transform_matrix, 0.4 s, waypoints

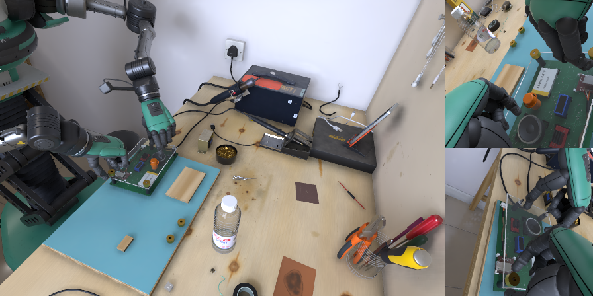R 505 -67 64, 0 0 -100, 26 97 0, 13, tips 14 27 125, 18 64 126, 6 45 75, -10 41 66, -22 40 59. L 547 66 61, 0 -1 -100, -84 54 -1, 32, tips 15 -15 124, 15 -80 126, 6 -43 74, -10 -40 66, -22 -39 60. Base. Camera 926 -399 558, -27 72 -64, 91 41 7
right matrix: -0.965 0.261 0.002 0.505 0.261 0.965 -0.005 -0.067 -0.003 -0.004 -1.000 0.064; gripper: 0.013; thumb: 0.014 0.027 0.125; index: 0.018 0.064 0.126; middle: 0.006 0.045 0.075; ring: -0.010 0.041 0.066; little: -0.022 0.040 0.059
left matrix: -0.544 -0.839 0.001 0.547 -0.839 0.544 -0.008 0.066 0.006 -0.005 -1.000 0.061; gripper: 0.032; thumb: 0.015 -0.015 0.124; index: 0.015 -0.080 0.126; middle: 0.006 -0.043 0.074; ring: -0.010 -0.040 0.066; little: -0.022 -0.039 0.060
base: 0.000 0.000 0.000

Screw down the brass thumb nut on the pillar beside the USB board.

right matrix: -0.965 0.262 0.001 0.506 0.262 0.965 -0.005 -0.067 -0.003 -0.004 -1.000 0.063; gripper: 0.000; thumb: 0.004 0.037 0.124; index: 0.027 0.054 0.124; middle: 0.006 0.045 0.074; ring: -0.010 0.041 0.067; little: -0.021 0.040 0.059
left matrix: -0.543 -0.840 -0.001 0.547 -0.840 0.543 -0.005 0.068 0.005 -0.002 -1.000 0.054; thumb: 0.015 -0.015 0.125; index: 0.015 -0.080 0.125; little: -0.021 -0.039 0.060
